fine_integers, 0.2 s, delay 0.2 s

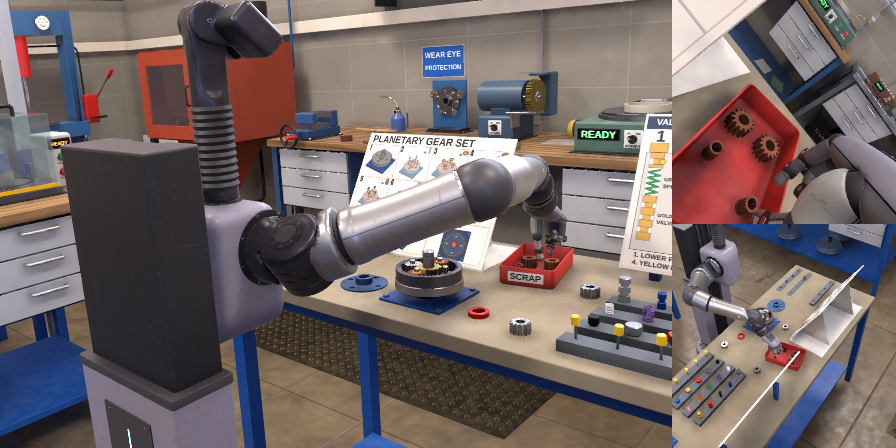R 605 -296 863, -1 0 -100, 100 0 -1, 16, tips 12 20 104, 13 59 105, 5 37 62, -8 34 56. Base. Camera -599 -863 1268, 71 66 -24, 67 -74 -6
60491,-29633,86304,-22194,-22198,81,1575,1246,1969,10435,1307,5944,10513,496,3665,6203,-825,3407,5560,0,0,0

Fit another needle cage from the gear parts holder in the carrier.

55194,-23299,88918,-21443,-22922,52,1546,1261,1955,10438,1299,5917,10508,488,3678,6210,-823,3407,5571,-3,7,-1
